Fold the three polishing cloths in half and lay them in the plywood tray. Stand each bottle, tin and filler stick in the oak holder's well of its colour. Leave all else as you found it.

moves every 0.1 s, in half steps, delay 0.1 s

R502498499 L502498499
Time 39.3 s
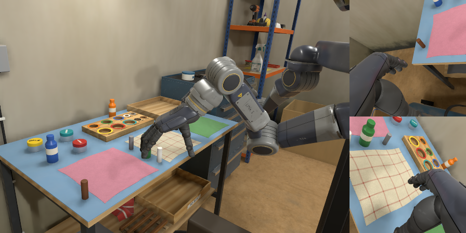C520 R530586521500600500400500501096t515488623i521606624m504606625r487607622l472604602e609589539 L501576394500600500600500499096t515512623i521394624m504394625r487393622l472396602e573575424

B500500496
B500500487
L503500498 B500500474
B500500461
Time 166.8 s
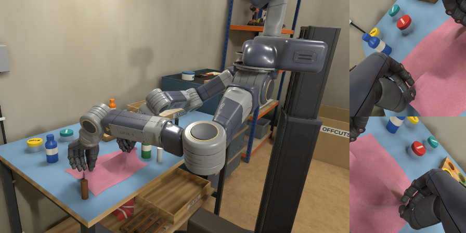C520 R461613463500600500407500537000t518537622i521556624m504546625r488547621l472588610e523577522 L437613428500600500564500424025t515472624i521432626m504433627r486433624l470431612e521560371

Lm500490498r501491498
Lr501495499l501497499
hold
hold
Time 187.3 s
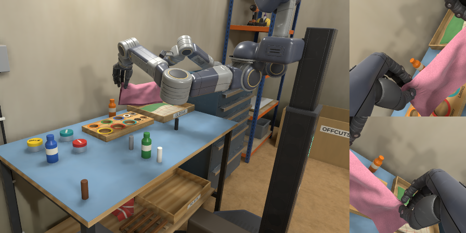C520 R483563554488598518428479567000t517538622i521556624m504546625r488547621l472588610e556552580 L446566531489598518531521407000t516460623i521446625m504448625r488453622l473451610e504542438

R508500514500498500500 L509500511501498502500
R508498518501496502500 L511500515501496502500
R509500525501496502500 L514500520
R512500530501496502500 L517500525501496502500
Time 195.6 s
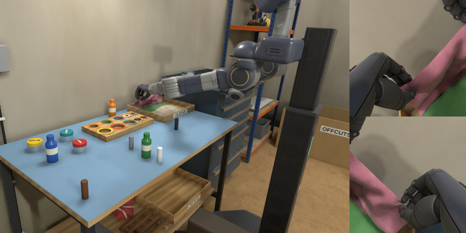C520 R480603657456584532420447528000t517538622i521556624m504546626r488547621l472588610e600584616 L455607622456584532552553433000t516460623i521446625m504448625r488453622l473451610e503561511

R514512488499500498500 L510510490499500498500
R515512489499500498500 L511510491499500498500
R515512489498500497500 L513510490499500498500
R515512489e510504501 L513510490499500498500
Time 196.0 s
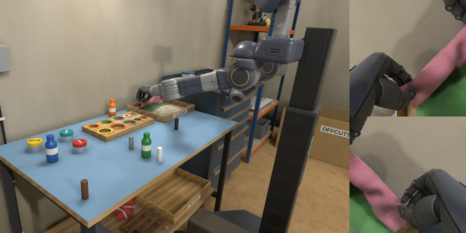C520 R483607655457585531419449529000t517538622i521556624m504546626r488547621l472588610e602587615 L457609620457585531553552432000t516460623i521446625m504448625r488453622l473451610e502562509

R516512488499500498500 L513510490498500497500
R516512488499500498500 L512510489
R516510488499500498500 L515508489497500499500
R515508487498500497500 L515506489497500499500
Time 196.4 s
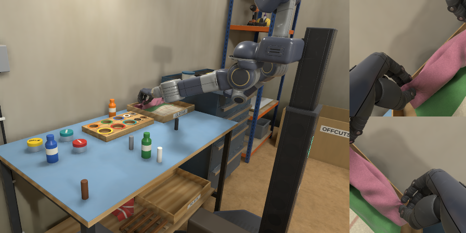C520 R486610652459586530418451529000t517538622i521556624m504546626r488547621l472588610e605589614 L459612618459586530554550432000t516460623i521446625m504448625r488453622l473451610e502564507

R515510487 L515506489498500497500
R515508487499500498500 L514508488e498498497
R516508488499500498500 L514508488499500498500
R516508488499500498500 L515504489499500498500
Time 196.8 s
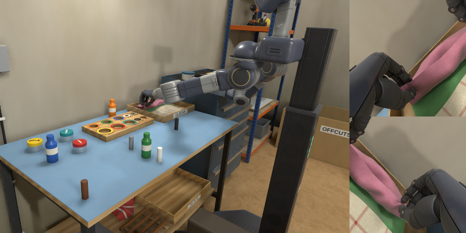C520 R489612650460587529417452530000t517538622i521556624m504546626r488547621l472588610e608591613 L462614616460587529554548431000t516460623i521446625m504448625r488453622l473451610e502564505

R516510488498500497500 L515506489498500497500
R516508488 L513506490
R516508488497500499500 L512506489499500498500
R515508487496500498500 L515506489499500498500
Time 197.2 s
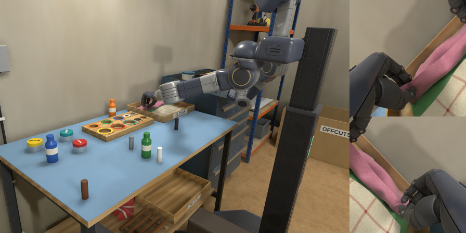C520 R493614648462588528416454530000t517538622i521556624m504546626r488547621l472588610e611594611 L465616614462588528555546431000t516460623i521446625m504448625r488453622l473451610e501565503

R515508487 L513506490497500499500
R513506490 L509504492
R508504493 L508502493499500498500
R504502495
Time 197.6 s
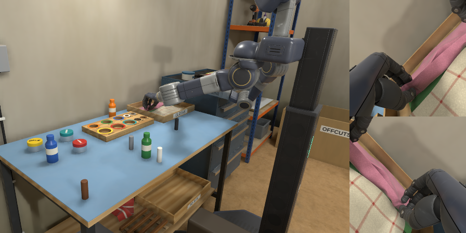C520 R495616645463589527416455531000t517538622i521556624m504546626r488547621l472588610e613595609 L468617612463589527556545430000t516460623i521446625m504448625r488453622l473451610e501566502

R503500498
hold
hold
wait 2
R502496496 L504498495
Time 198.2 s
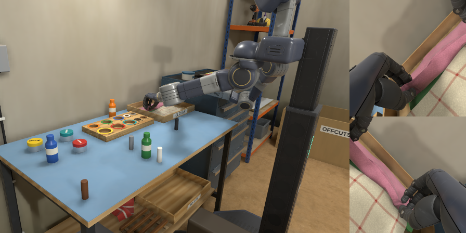C520 R496617645463589527416456531000t517538622i521556624m504546626r488547621l472588610e613596609 L468617612463589527556544430000t516460623i521446625m504448625r488453622l473451610e501566502

R506496494 L506498494
R508494493 L509496492
R509494492 L511494491
R510496494 L509494492
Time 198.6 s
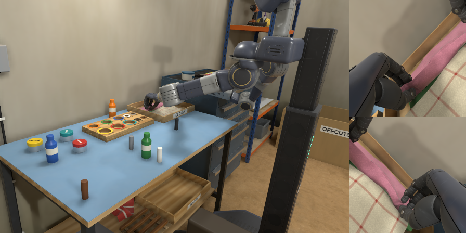C520 R497616644463589527416455531000t517538622i521556624m504546626r488547621l472588610e614596609 L469616611463589527556544430000t516460623i521446625m504448625r488453622l473451610e501566501

R507496496 L507496496
R502498496
hold
hold
hold
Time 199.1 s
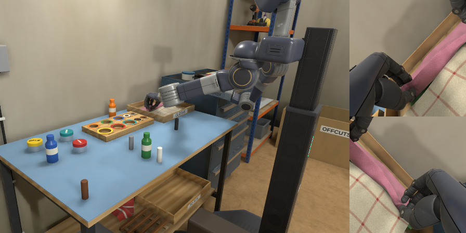C520 R498616644463589527416456531000t517538622i521556624m504546626r488547621l472588610e615597608 L470616610463589527556544430000t516460623i521446625m504448625r488453622l473451610e501566500

Rt499505499i500499500m500498498r499502501 L502498496t500489496i500508497m500502498r500498500l499498500
Rt498499501i500503501m500507500r499508501l500492501 Lt500498499i500500499m500496500r500492500l498491501
Rt498492502i500508501m500516500r498518502l501487501 Lt499508501i500491500m500489500r500483500l499485500
Rt498489502i500509501r500516500l501483499 Lt499512501i500488500m500487500r500487500l500484500
Rm500513500r500510499l501489498 Lt499512501i500489500r500492499l501490499
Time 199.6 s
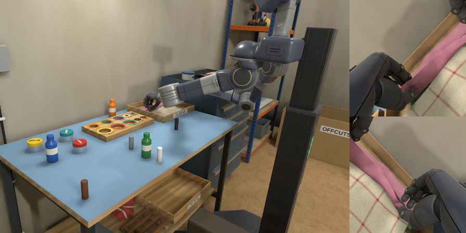C520 R498616644463589527416456531015t516532624i521563625m504560625r487562623l472574611e615597608 L470616610463589527556544430013t515467624i521439625m504438625r488439622l471437610e501566500

Rr501505499l500496499 Lr500494500l501494499
Rl500499499 Lt500502500i500498500
hold
Lr500499500
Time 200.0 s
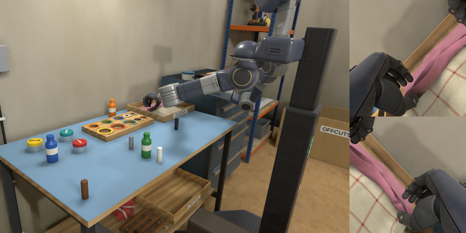C520 R498616644463589527416456531024t515527624i521566625m504566625r488567622l473569609e615597608 L470616610463589527556544430024t515473624i521433625m504433625r488433622l472431609e501566500

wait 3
R503498498
R507498496 L505498497
R509498492 L509498492
R513498490 L513498490e497498495
R515498489 L514498488e497498495
